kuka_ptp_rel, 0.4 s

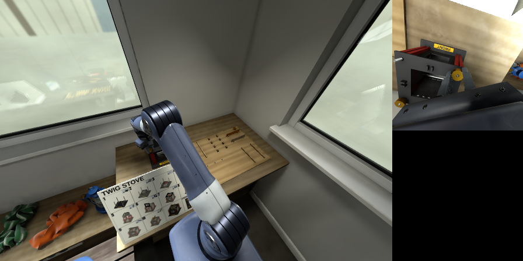R joints -16 55 63 0 61 -15, 602 158 160, 0 0 -100, -52 85 0, 24. Torso joints 583. Base. Camera 16 119 813, 66 -31 -69, -43 -90 0

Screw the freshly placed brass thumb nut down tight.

PTP_REL {A1 0.08, A2 -0.13, A3 0.29, A4 0.23, A5 -0.40, A6 47.26}
GRIP(0.0)
